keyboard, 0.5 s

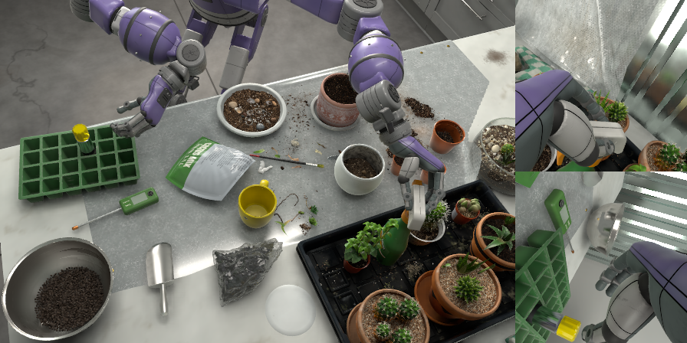R -265 823 682, -91 40 -9, 12 5 -99, 48, tips 15 15 125, 21 78 126, 4 78 125, -13 79 122. L 368 744 432, -11 58 -81, -99 2 15, 17, tips 15 -32 124, 20 -64 125, 3 -64 125, -13 -58 121. Camera 973, 6 83 56, 100 -7 0

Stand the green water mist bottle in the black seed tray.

R> x1 L> f8 x15
